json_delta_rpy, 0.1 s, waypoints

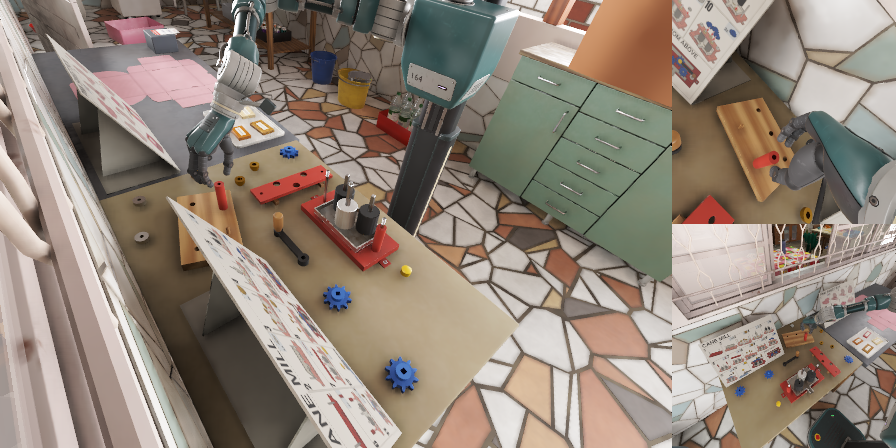R 619 -192 123, 0 0 -100, 100 9 0, 38, tips 15 20 125, 24 73 125, 6 74 126, -10 40 66, -21 39 60. Base. Camera 913 372 592, -58 -41 -71, -67 74 11

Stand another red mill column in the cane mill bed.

{"arm": {"position": {"x": -0.7, "y": -0.6, "z": -30.1}, "grip": 0.22, "thumb": {"thumb_x": 0.1, "thumb_y": 9.1, "thumb_z": 0.0}, "index": {"index_x": -1.0, "index_y": -8.6, "index_z": 0.0}, "middle": {"middle_x": 0.0, "middle_y": -10.4, "middle_z": 0.1}, "ring": {"ring_x": -0.1, "ring_y": 0.1, "ring_z": -0.4}, "little": {"little_x": 0.2, "little_y": 0.7, "little_z": -0.8}}, "base": {"forward": -0.1, "left": 0.4, "turn_left": 0.0}}
